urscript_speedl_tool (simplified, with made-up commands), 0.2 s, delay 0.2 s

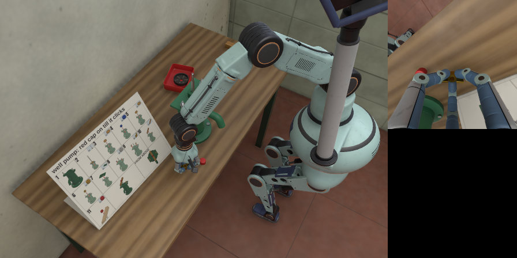R -37 1128 660, 0 100 0, -99 0 11, 13, tips 0 -14 146, 11 7 146, -15 9 146. Base. Camera 1897, 0 80 60, 100 0 0

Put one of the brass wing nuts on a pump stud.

speedl(in_tool([-0.001, 0.043, -0.218, 0.03, 0.00, -0.05]), a=5)
rq_move(255)
set_thumb([0.000, 0.000, 0.000])
set_index([0.000, 0.000, 0.000])
set_middle([0.000, 0.000, 0.000])
set_base([0.000, 0.000, 0.00])
